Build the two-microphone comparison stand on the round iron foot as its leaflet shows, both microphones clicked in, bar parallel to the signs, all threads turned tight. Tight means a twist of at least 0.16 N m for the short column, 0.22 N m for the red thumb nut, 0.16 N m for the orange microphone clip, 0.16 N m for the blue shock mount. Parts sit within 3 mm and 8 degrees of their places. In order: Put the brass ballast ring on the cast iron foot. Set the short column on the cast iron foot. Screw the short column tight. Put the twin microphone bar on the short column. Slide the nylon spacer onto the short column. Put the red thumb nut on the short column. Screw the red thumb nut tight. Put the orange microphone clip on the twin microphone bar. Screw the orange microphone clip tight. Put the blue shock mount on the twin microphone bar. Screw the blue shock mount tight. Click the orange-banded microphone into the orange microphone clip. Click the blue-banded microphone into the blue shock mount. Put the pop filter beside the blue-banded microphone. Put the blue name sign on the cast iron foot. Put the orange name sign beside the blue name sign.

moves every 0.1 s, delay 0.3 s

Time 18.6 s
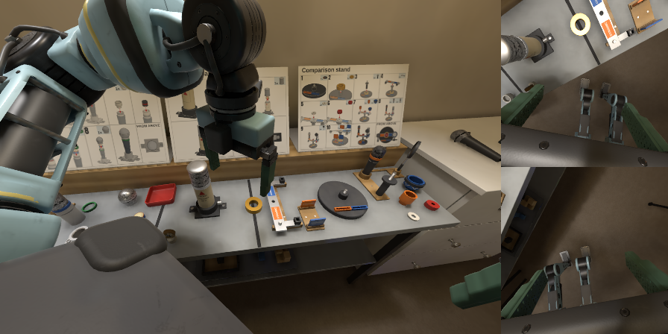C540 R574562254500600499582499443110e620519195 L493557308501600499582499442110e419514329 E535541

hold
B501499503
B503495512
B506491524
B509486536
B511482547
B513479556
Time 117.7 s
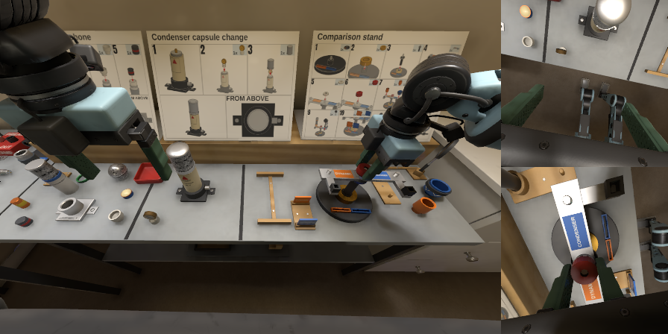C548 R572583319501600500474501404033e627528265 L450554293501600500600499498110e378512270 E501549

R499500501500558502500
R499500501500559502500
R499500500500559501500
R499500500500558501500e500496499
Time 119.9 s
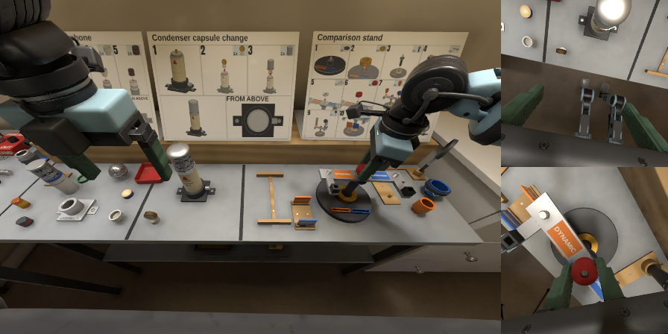C548 R572583319501600500541499591044e626524265 L450554293501600499600499498110e378512270 E501549

hold
R499494500
R500486500
R500480500500499500500
R501479500500496500513
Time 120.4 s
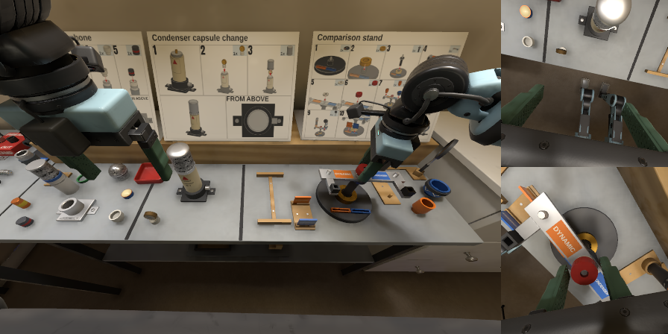C548 R572582319501600500542499591044e626524265 L450554293501600499600499498110e378512270 E501549

R505486499500487500500
R509495498500476500500e505499493
R514499498500464500500e506501492
R517499497501455500500e509505489
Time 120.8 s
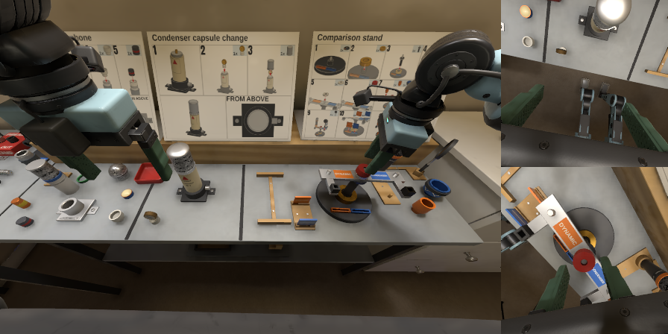C548 R572575319501600500537499593052e626522264 L450554293501600500600499498110e378512270 E501549

R519500497501451499500e510507488
R519500497500451499500e509507489
R519500497500450499500e508505489
R519500497500450499500
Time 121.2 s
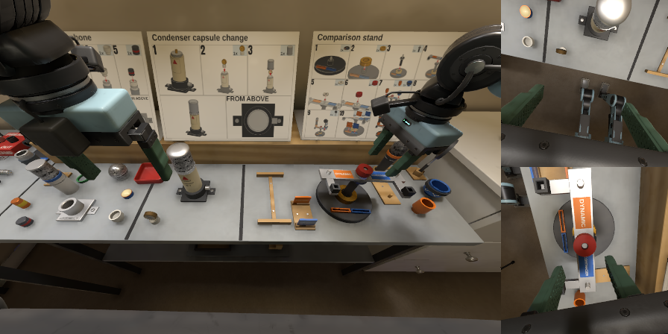C548 R580574317500600501471499596057e630523259 L450554293501600499600499498110e378512270 E501549

R519500497500450499500
R519500497500451499500
R519500497500451500500
R519500497500450500500e507502487
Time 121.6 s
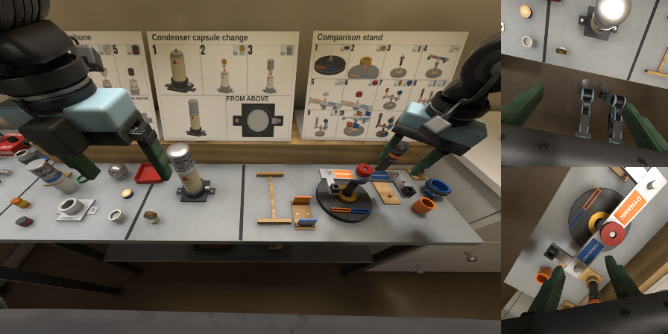C548 R588574316501600500413500549057e633526254 L450554293501600500600499498110e378512270 E501549

R519500496500450499500
R518500496501450499500
R518501497500451499500
R519500497500451499500
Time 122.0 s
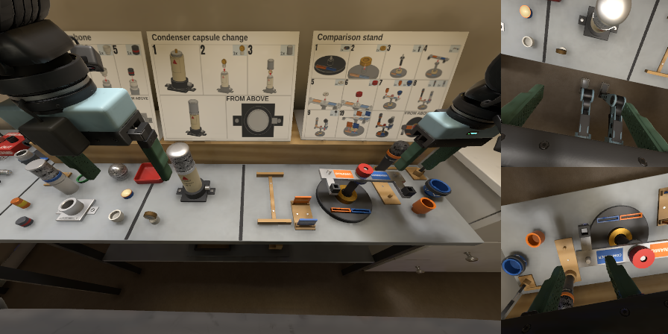C548 R596574315500600500401500485057e636527251 L450554293501600499600499498110e378512270 E501549

R519500497500450500500e505501488
R519500497500450500500
R519500497500451499500
R519503497500451499500
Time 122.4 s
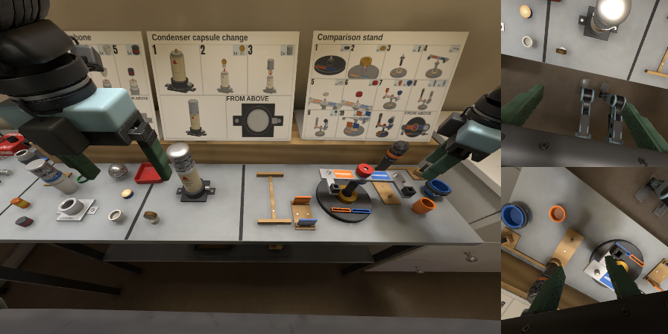C548 R604574313500600500439500421057e638530246 L450554293501600499600499498110e378512270 E501549

R519511497500450499500
R519521497500450499500
R519533497500450500500
R518541497500451500500
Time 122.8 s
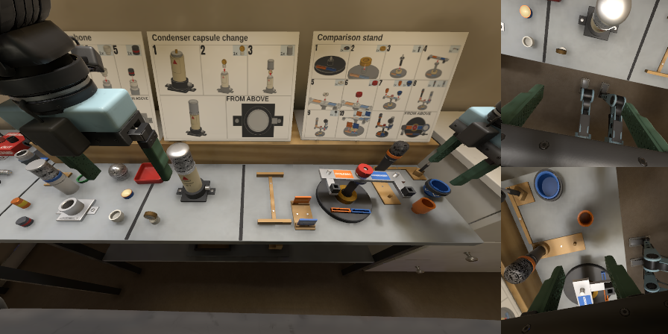C548 R613576311500600500519500402057e640533241 L450554293501600500600499498110e378512270 E501549

R518542497501453499500e504508490
R517539498501456499500e503506492
R512529498500468500500e502504496
R507517499500481500500
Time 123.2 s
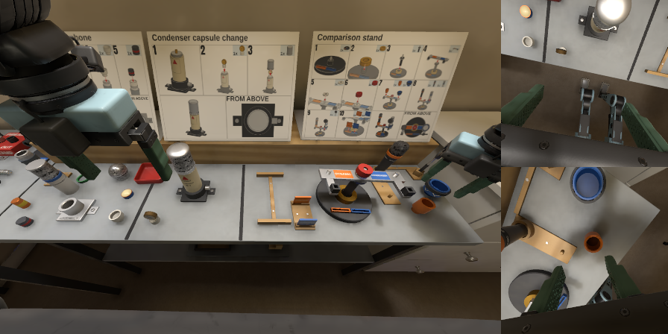C548 R621593310500600500581500441057e642538236 L450554293501600500600499498110e377512270 E501549

R503507500501490500500
hold
hold
hold
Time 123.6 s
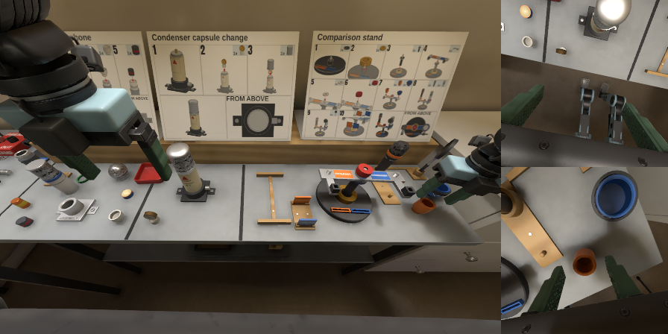C548 R625602309500600500596500472057e643539235 L450554293501600500600499498110e378512270 E501549

R498504498
R497510496
R498517497
R499521499
R500517501
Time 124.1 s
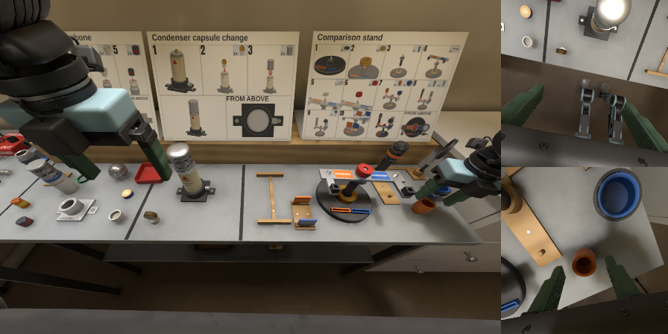C548 R625604308500600501596500472057e643539234 L450554293501600500600499498110e378512270 E501549

R500510500
R500505500
hold
R500500500
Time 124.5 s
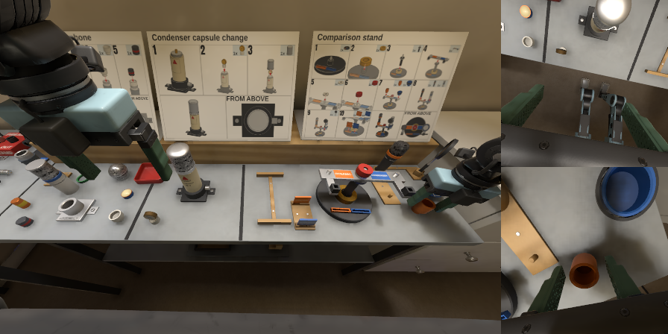C548 R624611308500600500596500472057e642540235 L450554293501600499600499498110e378512270 E501549

hold
R500500500500500500460
R500500500500500500460
R500500500500500500460
R500500500500500500465
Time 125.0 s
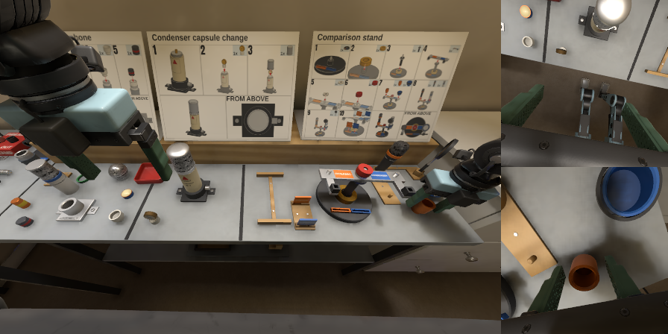C548 R624611308500600500596500472054e642541235 L450554293501600500600499498110e378512270 E501549

R500499500
R500493500
R499485499
R495474496500499500500
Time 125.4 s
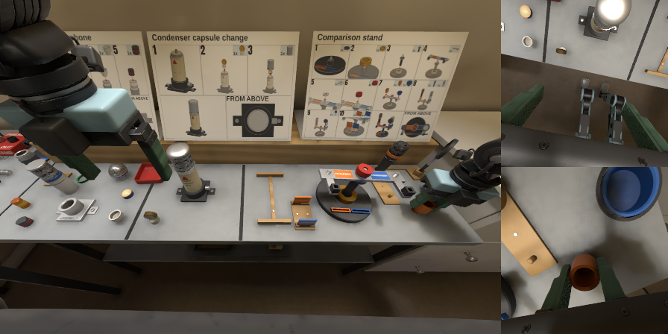C548 R624611308500600500596500472035e642541235 L450554293501600499600499498110e378512270 E501549

R488463490500496500500
R473457477499491500500
R457456466499486500500
R446455468499483499500
